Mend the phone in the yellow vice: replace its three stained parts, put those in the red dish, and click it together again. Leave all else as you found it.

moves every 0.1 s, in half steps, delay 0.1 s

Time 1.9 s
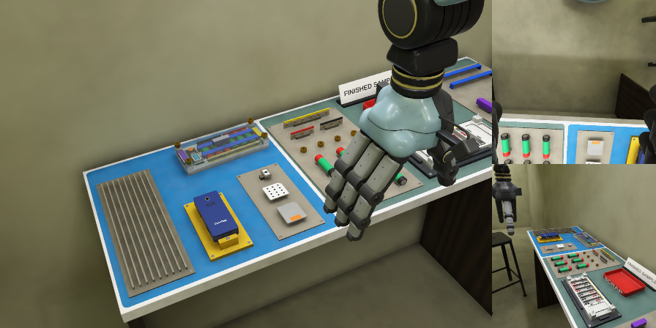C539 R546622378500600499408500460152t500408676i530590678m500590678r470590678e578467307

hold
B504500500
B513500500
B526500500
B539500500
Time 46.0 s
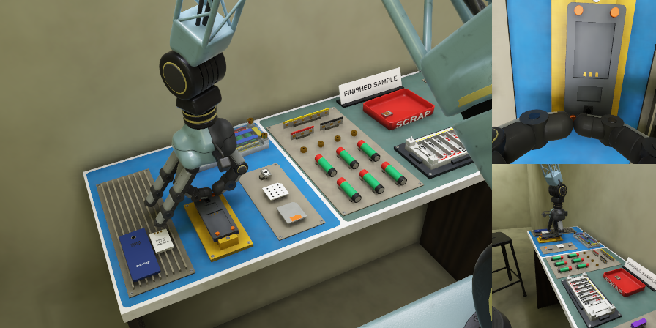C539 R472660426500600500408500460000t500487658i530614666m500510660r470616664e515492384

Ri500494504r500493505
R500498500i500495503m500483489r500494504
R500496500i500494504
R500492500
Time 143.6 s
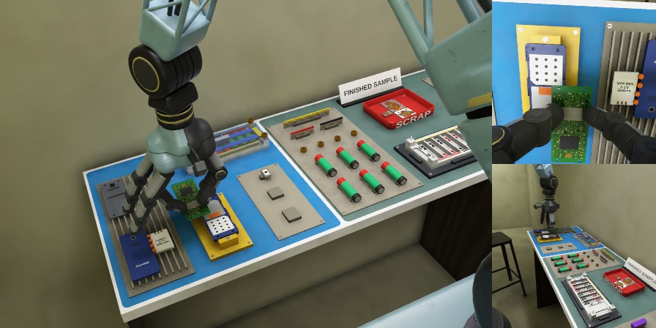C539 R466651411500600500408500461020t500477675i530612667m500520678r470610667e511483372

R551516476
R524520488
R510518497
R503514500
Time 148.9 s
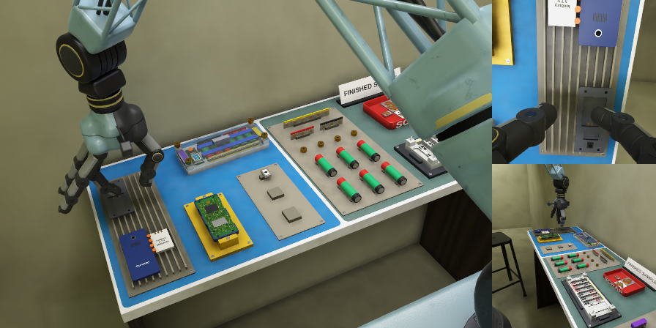C539 R430651429500600499409500460037t500469676i530625657m500529678r470619662e496501380

R461530518r500503497
R484528508r500503497
R496520502
R500514500r500505496
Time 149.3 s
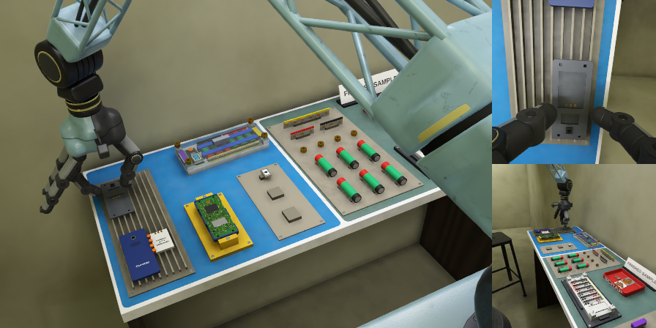C539 R420657434500600499409500460037t500469676i530625657m500529678r470616664e490510383

Rr500506495
R502502501
R503500500r500505496
Rr500505496
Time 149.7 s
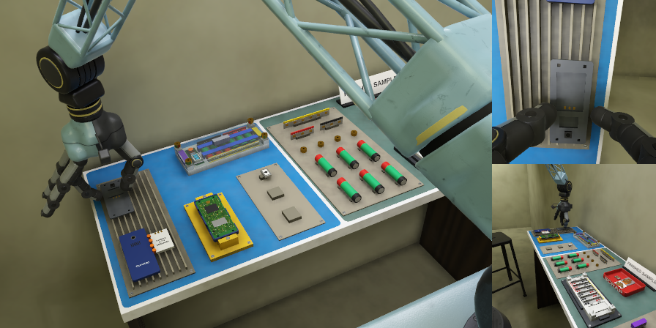C539 R420658434500600499409499460037t500469676i530625657m500529678r470618663e489511383

Rr500505496
R500500500r500503497
R500504503501500498500
R500508503503502500500
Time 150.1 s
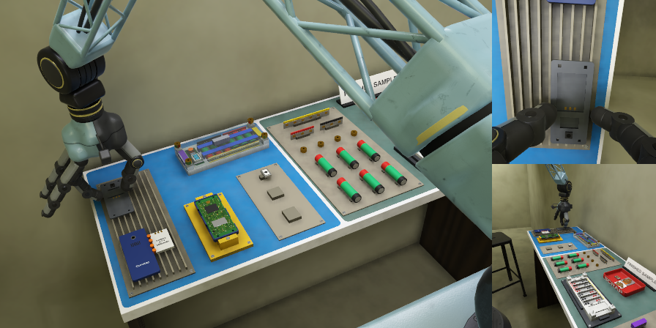C539 R420659433500600499409499460037t500469676i530625657m500529678r470623659e490511383

R502512501
R502512501t500503500m500497500
R500510500t500506500m500494500
R500506500
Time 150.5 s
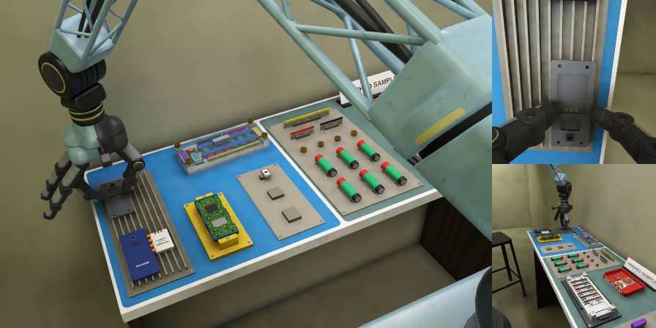C539 R420661434500600501408500460035t500470676i530625657m500528678r470624657e489512383

Rt500506500m500494500
Rt500503499i500499501m500495498
R500502500t500506498i500495504m500491497r500495504
Rt500509497i500493506m500487495r500493506
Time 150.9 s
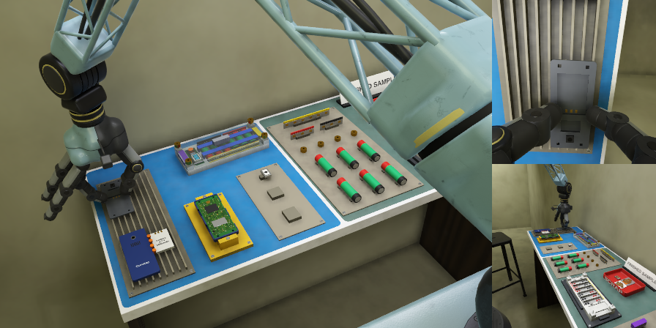C539 R420661434500600501408500460025t500475676i530625657m500524679r470624657e488513383

Ri500492506r500492506
Ri500492506r500492506
Ri500492506r500492506
R500496500i500492505r500492505
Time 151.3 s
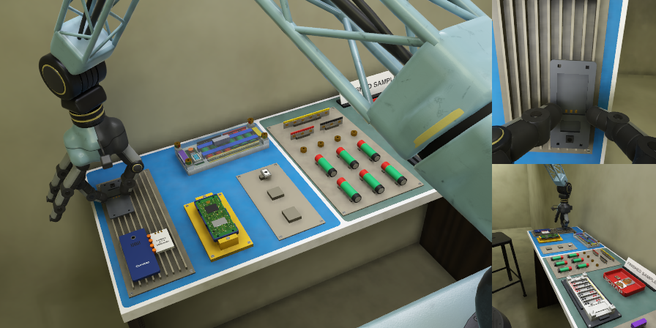C539 R420661434500600501408500460025t500475676i530616664m500523678r470616664e488513383

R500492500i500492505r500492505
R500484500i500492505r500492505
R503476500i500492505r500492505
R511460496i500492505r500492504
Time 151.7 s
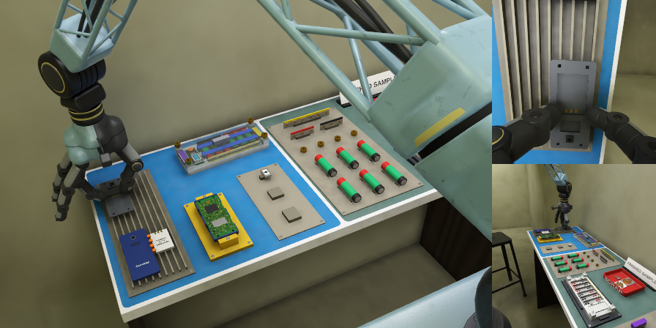C539 R420660434500600501408500460025t500475676i530606671m500523678r470606670e489512383

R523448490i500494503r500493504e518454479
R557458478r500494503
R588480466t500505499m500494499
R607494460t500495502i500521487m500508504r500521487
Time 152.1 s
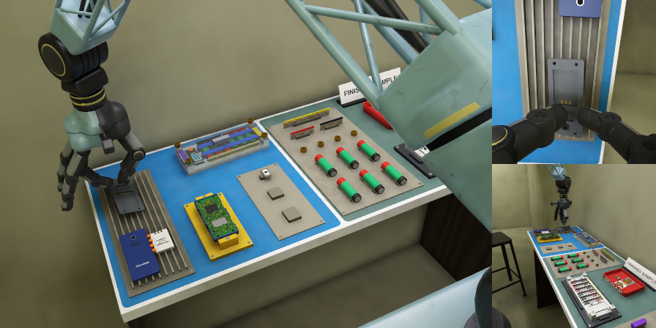C539 R425651432500600501408500460007t500482674i530598675m500512674r470597675e493503379

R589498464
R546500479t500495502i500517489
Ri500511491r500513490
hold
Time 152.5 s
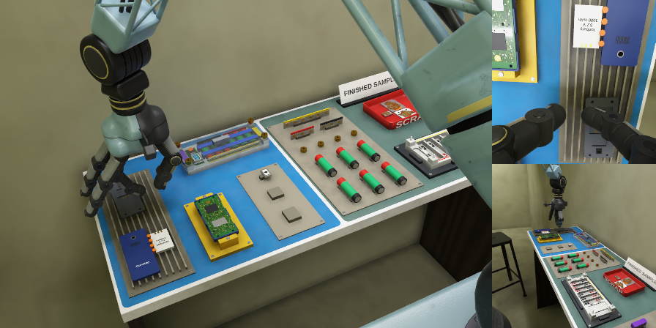C539 R443650425499600501408500460017t500478676i530617663m500519678r470616664e502493377

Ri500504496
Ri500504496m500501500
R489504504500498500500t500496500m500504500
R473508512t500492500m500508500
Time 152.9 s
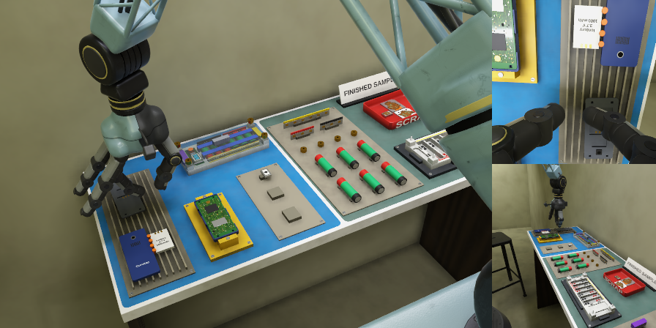C539 R442651425500600501408500460019t500478676i530621660m500520678r470624657e501493377

R452512524500496500500t500492500m500508500
R434516535500496500500
R435520534500496500500
R450520527500496500500
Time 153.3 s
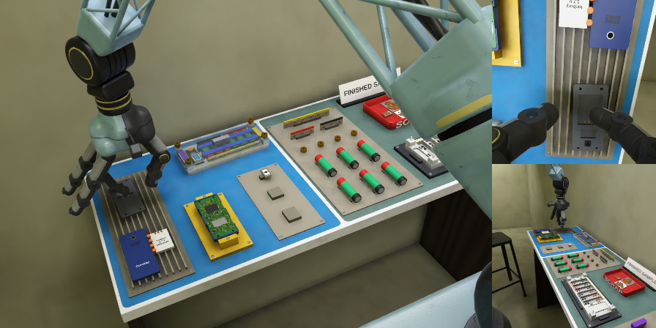C539 R431654430500600500409500458035t500470676i530621660m500528678r470624657e495503381

R470516517500496500500
R483514510500496500500
R493512502
R499506502
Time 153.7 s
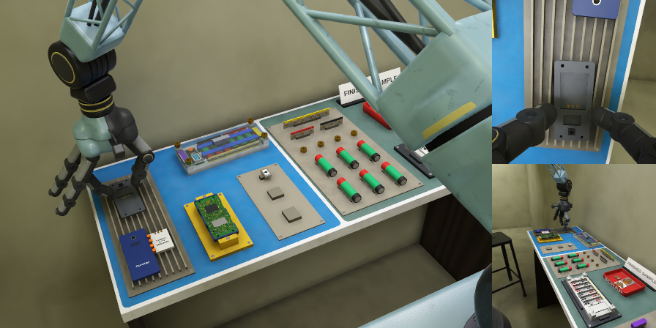C539 R426657434501600500410500456036t500469676i530621660m500529678r470624657e492508383

hold
hold
R500500500
hold
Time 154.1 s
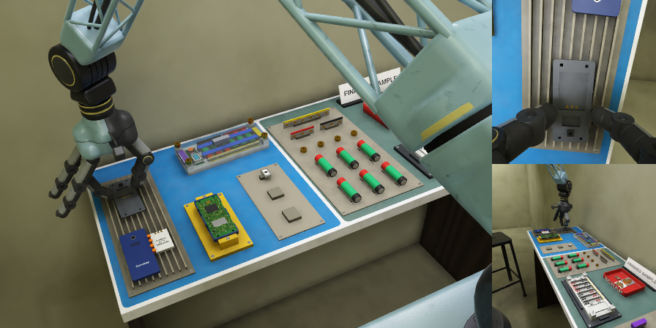C539 R425658434500600500411500455036t500469676i530621660m500529678r470624657e492508383

hold
R500506500
R497512500
R497516500
R500514500t500501500i500504497m500499500
R503510500t500505500m500496500
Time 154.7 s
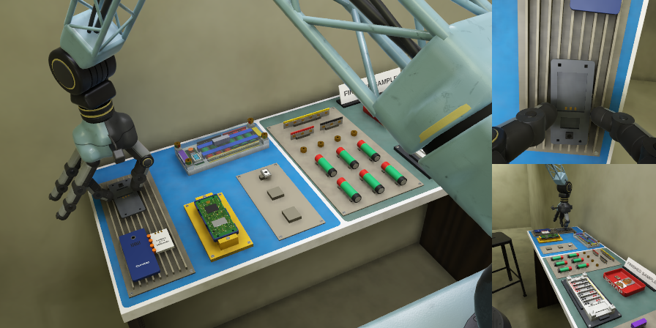C539 R425660434500600500411500455036t500469676i530621660m500529678r470624657e491510383

R500506500m500495500
Rt500505500m500495500
Rt500505500m500495500
Rt500502499m500497499
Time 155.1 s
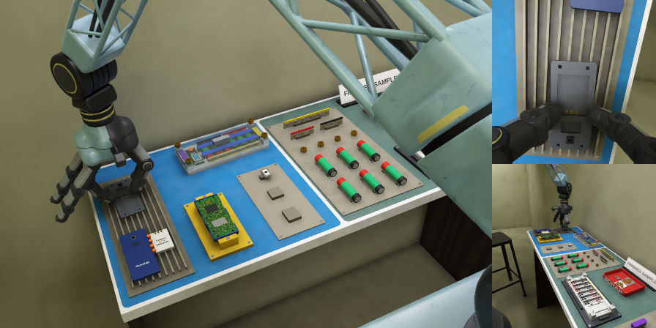C539 R425661434500600500411500455027t500474676i530624657m500524678r470624657e491511384

Rt500505498i500496504m500492497r500498502
Rt500508497i500493506m500488496r500493506
Ri500493506r500490508
Ri500492506r500491507
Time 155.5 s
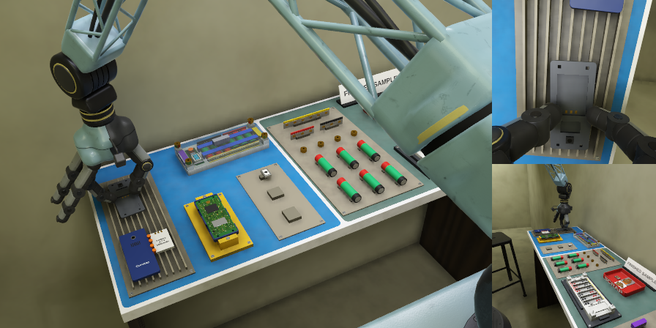C539 R425661434500600500411500455026t500475676i530621660m500524678r470622660e491511384

R500496500i500492506r500492506
R500492500i500492506r500492505
R500484500i500492505r500492505
R503480500i500492505r500493505
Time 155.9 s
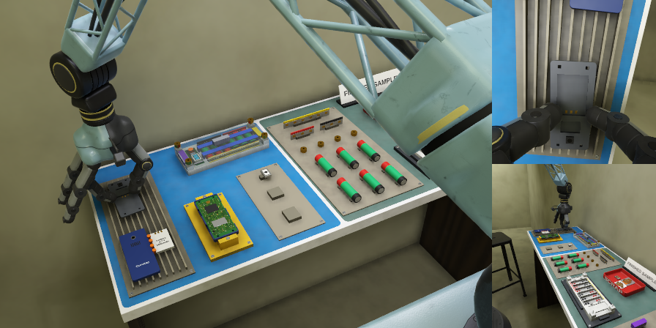C539 R425661434500600500411500455026t500475676i530612667m500524678r470611668e491510384

R507466498i500494504r500492504
R515454494i500494504r500496502
R540456483
R574474468500502500500i500499500r500497501
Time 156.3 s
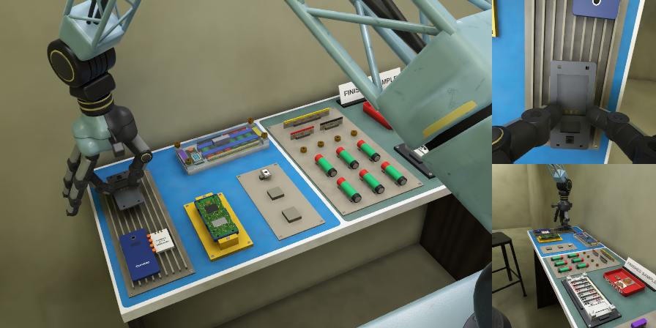C539 R426654433500600500411500455026t500475676i530604673m500524678r470601674e494505382

R594490461
R600496457500502500500i500501499r500496502
R600500457i500497501r500496502
R600500457498502499500
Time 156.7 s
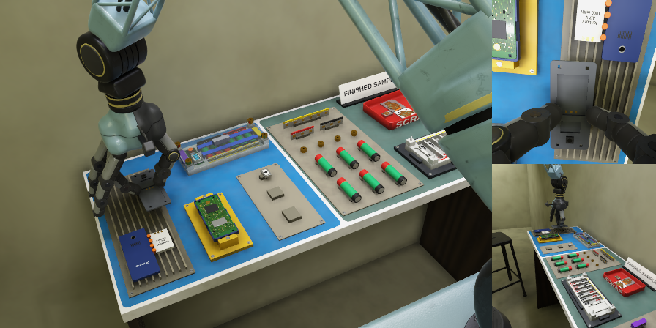C539 R443651426500600501410500456026t500475676i530602673m500524678r470598675e503493378

R601500458498504499500i500496502
R600502457i500496502
R585506464498502499500
R560510473498502499500
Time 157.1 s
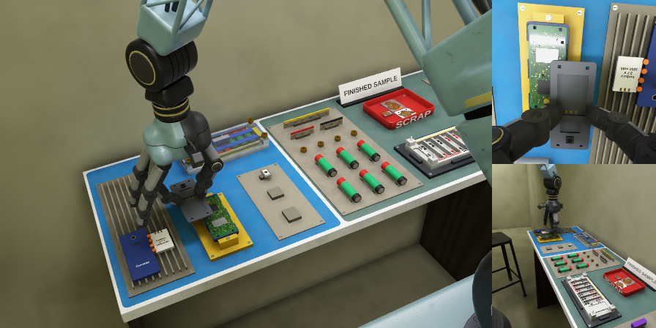C539 R464651417500600501409500458026t500475676i530597675m500524678r470595676e513484374

R535514486
R515516494498502499500
R505514496
R501508498
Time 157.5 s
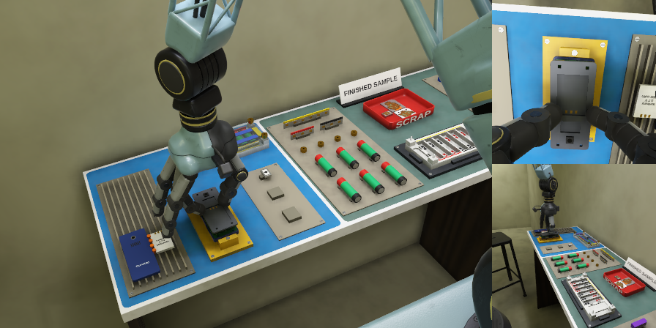C539 R473653413500600500409500459026t500475676i530596676m500524678r470595676e516483374

R500504500
hold
hold
hold
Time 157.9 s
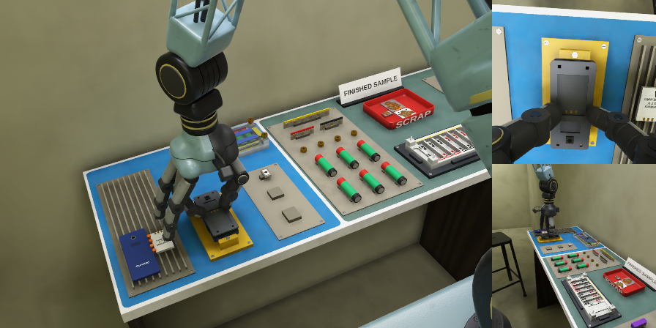C539 R473655413500600500409500460026t500475676i530596676m500524678r470595676e515484375

R500500500500502500500
R498502499
R498506499
R500508500
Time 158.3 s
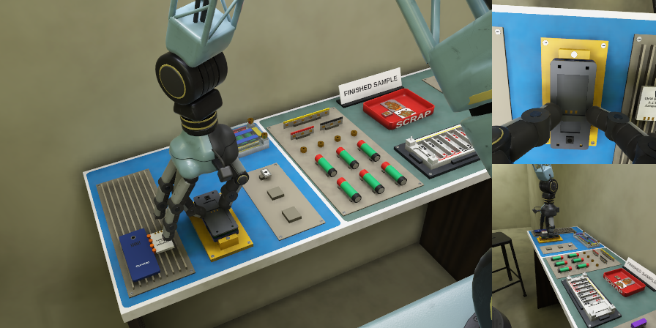C539 R473655413500600500408500460026t500475676i530596676m500524678r470595676e515484375

R502508501
R501506498
R501504498
hold
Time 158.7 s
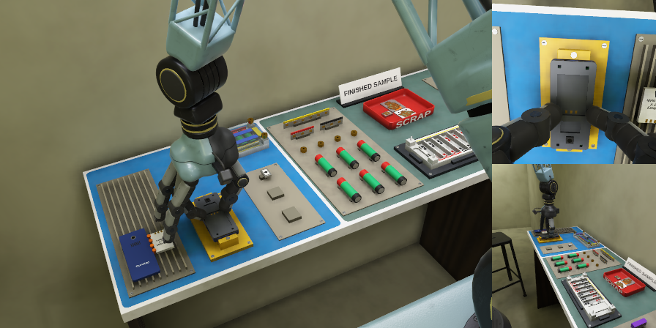C539 R473656413500600500408500460026t500475676i530596676m500524678r470595676e514485376

hold
R500500500t500507498i500502499m500489497r500502499
Rt500502499i500513492m500496498r500514492
Rt500496500i500523486m500503500r500522487
Rt500494500i500517489m500505500r500518489
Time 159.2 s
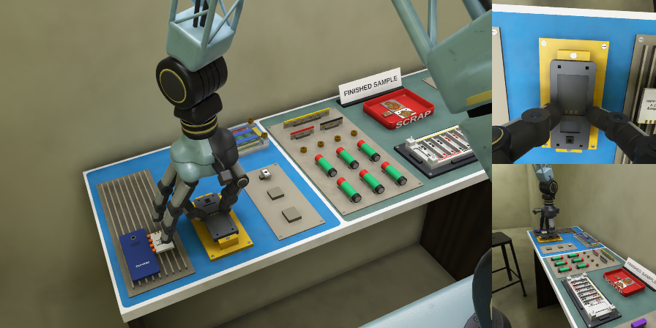C539 R473656413500600500408500460026t500474676i530608669m500524678r470608670e514485376

Rt500494500i500515489m500506500r500516489
Rt500495500i500510492r500510491
R500498500t500496500m500501500
R500490500t500499500
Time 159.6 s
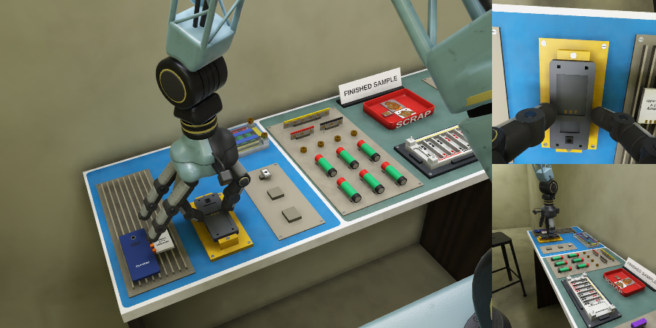C539 R473656413500600500408500460037t500469676i530623659m500529678r470622659e514485376

R500480500t500501500r500502499
R500470500
R500466500
R500476500
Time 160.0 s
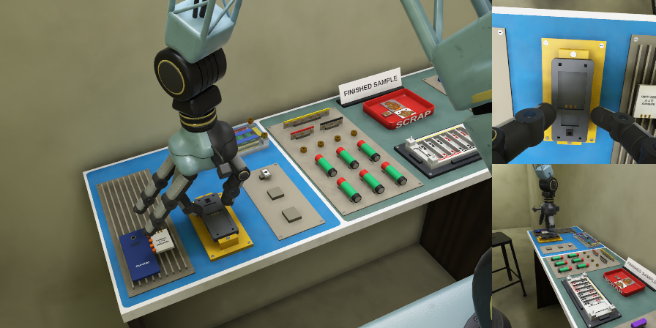C539 R473652413500600500408500460037t500469676i530624657m500529678r470626656e516483374

R501490498
hold
hold
Rt500497501m500503501
Rt500482506m500518505
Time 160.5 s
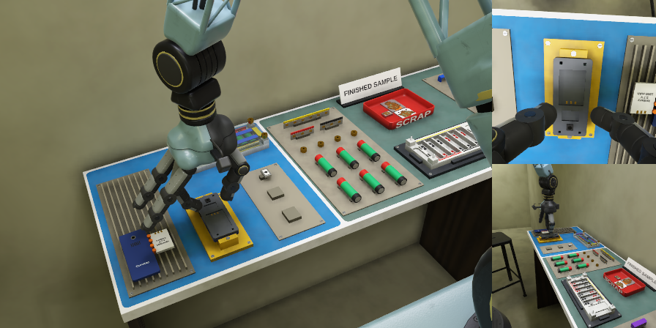C539 R473650413500600500408500460037t500469676i530624657m500529678r470625657e517481372

Rt500460506m500540505
Rt500447500m500551500
Rt500459496m500543495
hold
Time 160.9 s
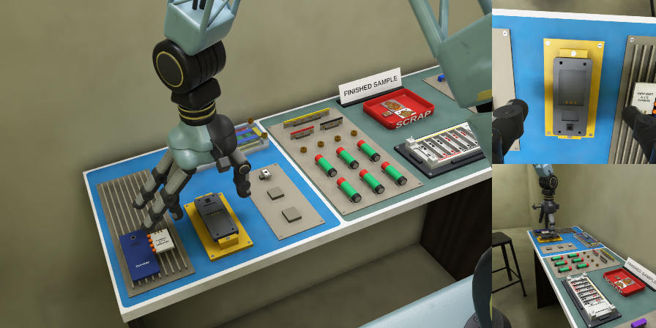C539 R473650413500600500408500460137t500421680i530624657m500581681r470625657e517481373

Rt500487496
Rt500492497
hold
R497500500t500501499m500497500
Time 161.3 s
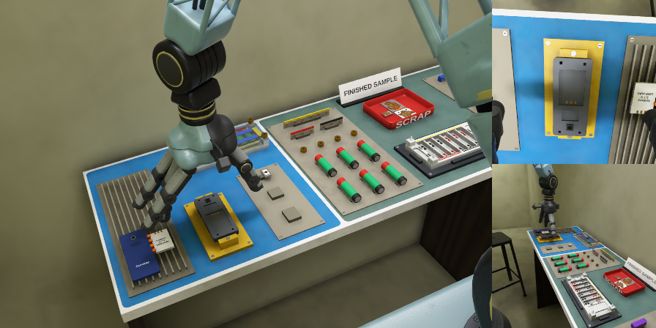C539 R473650413500600500408500460152t500409677i530624657m500590678r470625657e517481373

R493502500t500505499m500493499
R485502496t500509500m500491500
R480504493t500510499m500490499
R476504492t500510500m500490500
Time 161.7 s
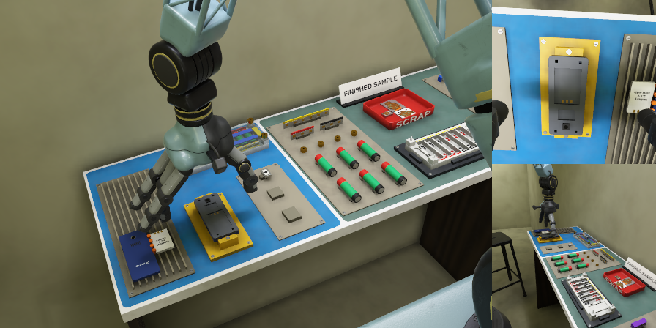C539 R471650412500600500408500460142t500416676i530624657m500581678r470625657e516481373

R473504492t500508500m500490500
R470504493t500506500m500490500
R470504493t500506500m500489500
R472504491t500506499m500489500
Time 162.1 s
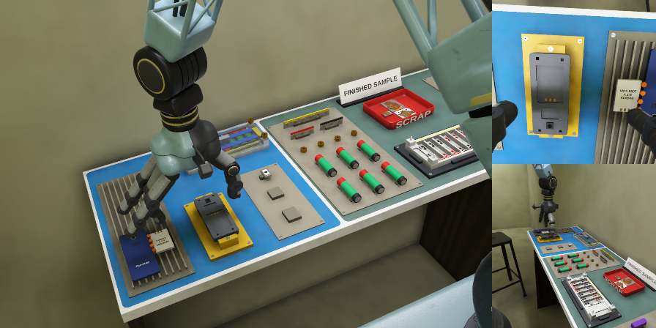C539 R465651411500600500408500460119t500426677i530624657m500568678r470625657e512483372

R473504492t500507499m500489500
R473504492t500508500m500489500
R472504494t500508500m500489500
R473504492t500509500m500489498
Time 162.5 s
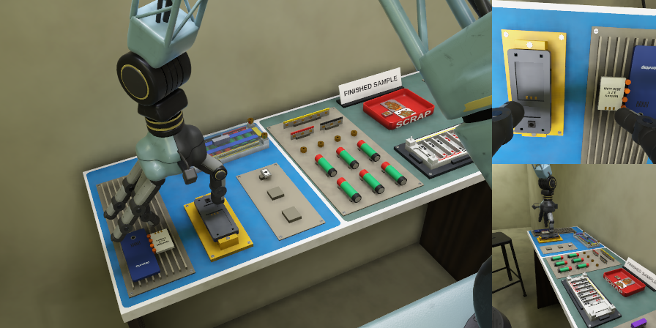C539 R460652409500600500408500460098t500434676i530624657m500555678r470625657e509484371

R472504491t500509500m500489493
R472504491t500509500m500489488
R470504493t500509500m500490485
R472504494502500501500t500509500m500490489
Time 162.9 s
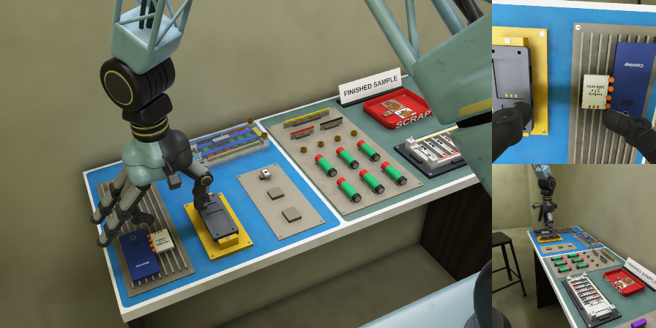C539 R454653407500600500408500460072t500443676i530624657m500539668r470625657e505486371

R473504492t500509495m500490494
R473506492t500510490m500490498
R473508492t500511486m500490500
R473512492t500511486m500489500e473512492
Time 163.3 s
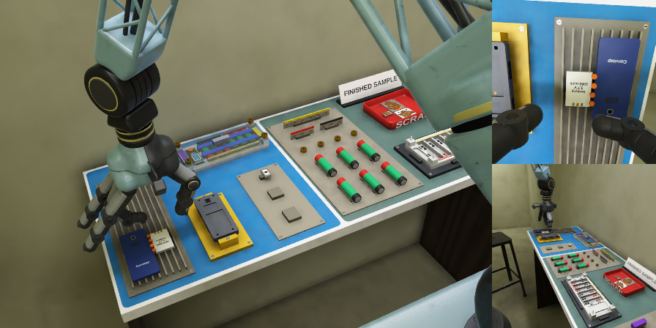C539 R448654406500600500408500460047t500456670i530624657m500527660r470625657e501487370

R478514493t500510491m500495500e474514495
R481518496t500508496m500495500
R485522496t500507499m500497500
R491524498t500506500
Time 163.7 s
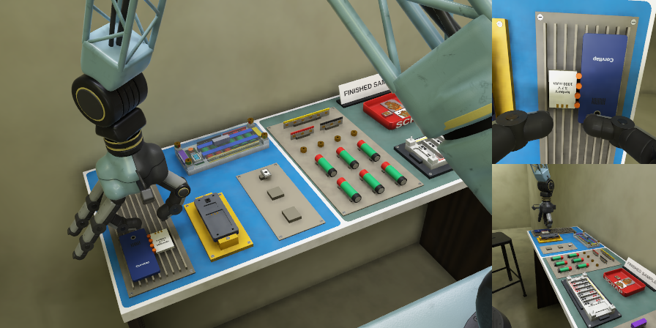C539 R443657405500600500408500460027t500468657i530624657m500519660r470625657e496490369

R496520499t500506501
R500512500t500506500
R501508498t500505500
R501506498t500505500
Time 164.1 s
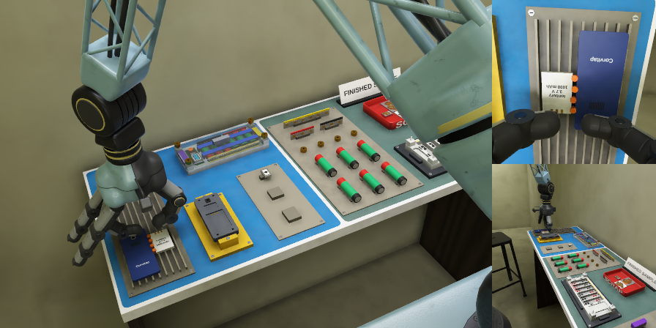C539 R442661405500600500408500460019t500475658i530624657m500517660r470625657e494493370

R500506500t500505500
Rt500501499m500498499
Rt500502498i500496503m500495498r500497502
Rt500502500i500500499m500501500r500499500
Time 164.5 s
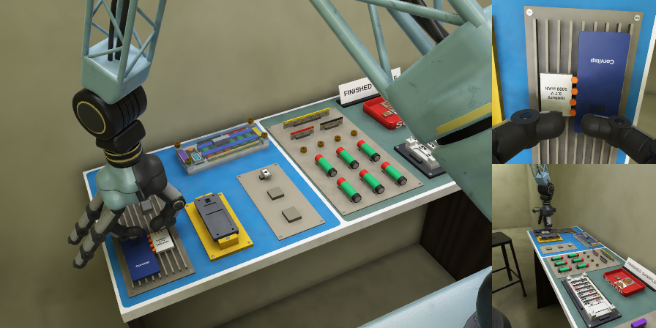C539 R442662404500600500408500460014t500479658i530624657m500516660r470625657e493494371

Rt500502500i500501500m500499500r500500499
Ri500503498m500502501r500502498
R500504500t500501500r500502499
R503508500500498497500
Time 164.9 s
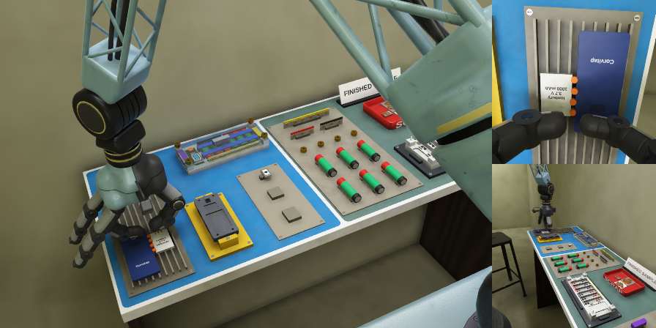C539 R442662404500600500408500460012t500481658i530625657m500515660r470624657e493494371

R503512500
R502512501500500500500m500501500
R502508501
hold
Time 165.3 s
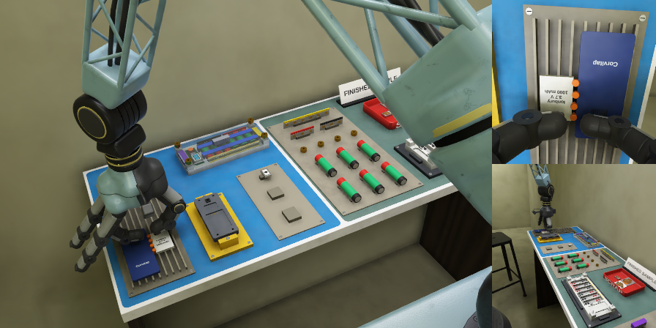C539 R443664405501600500408501460012t500481658i530625657m500516660r470625657e492495371

hold
Rt500502500m500498500
R500502500t500505500m500495500
hold
Rt500504500m500495500
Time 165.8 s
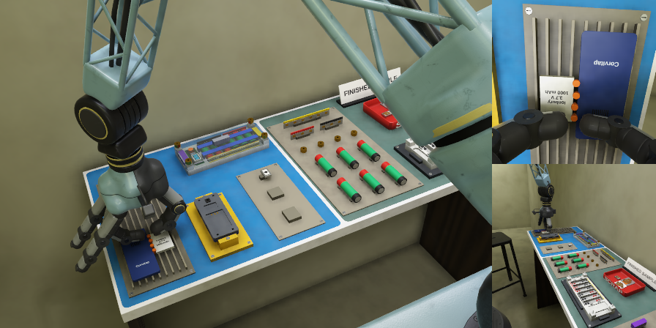C539 R443665405501600500408501460009t500483658i530625657m500515660r470625657e492496372

Rt500504500m500495500
Rt500504500m500495500
Rt500504500
Rt500500499m500497498
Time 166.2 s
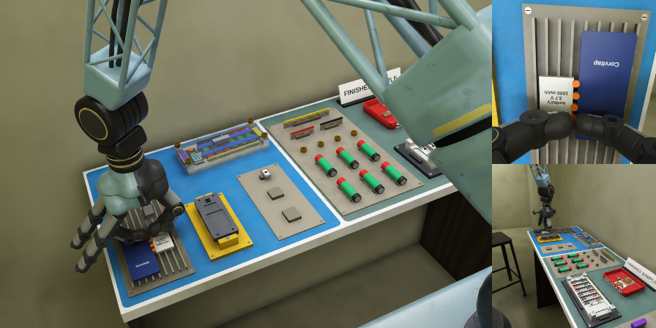C539 R443665405501600500408501460000t500487658i530625657m500510661r470625657e492496372

Rt500503497i500496503m500492495r500496503
Rt500505495i500492507m500488492r500492507
Rt500506496i500493506r500493506
Rt500507496i500492506m500488493r500492506
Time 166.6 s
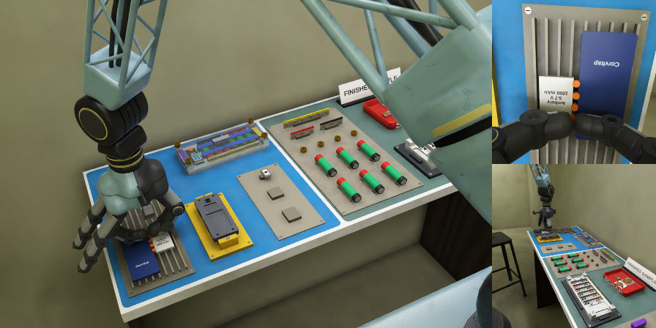C539 R443665405501600500408501460000t500487658i530621660m500510660r470621660e492496372

Ri500492506r500492506
R500498500i500492506r500492506
R500494500i500492505r500492505
R500486500
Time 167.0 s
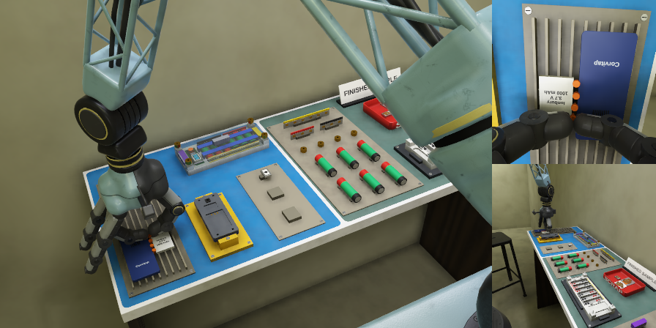C539 R443665405501600500408501460000t500487658i530612668m500509660r470612668e492496372

R500476500
R503468500i500496502r500495503
R520468497i500494503r500494503
R540472493
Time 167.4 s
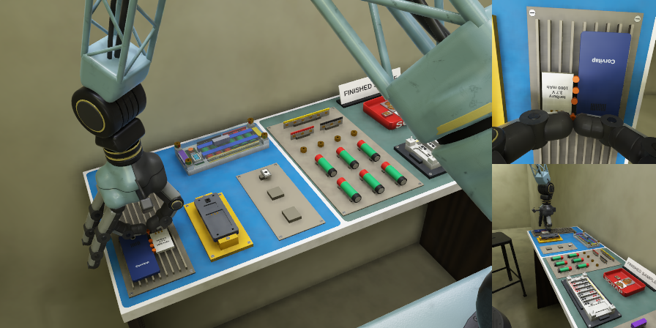C539 R443660405500600500408501460000t500487658i530604672m500509660r470605672e494493370

R567482490i500495502r500496502
R590492487i500496502r500496502
R601498485i500496502
R600500487
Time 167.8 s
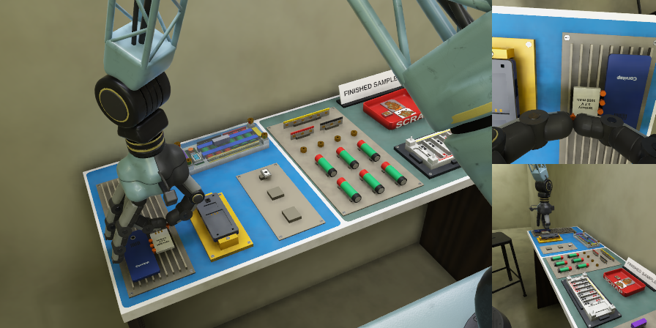C539 R455656403500600500408501460000t500487658i530598675m500509660r470598675e501486369

R581500488
R559500492
R536502495
R522504497
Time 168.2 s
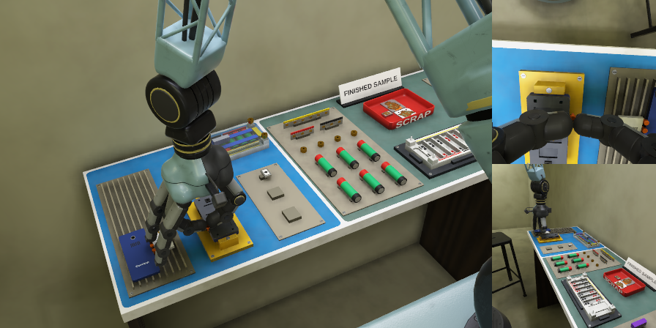C539 R472656400500600500408500460000t500487658i530596676m500509660r470596676e510482369

R510504500
R504504501
hold
hold
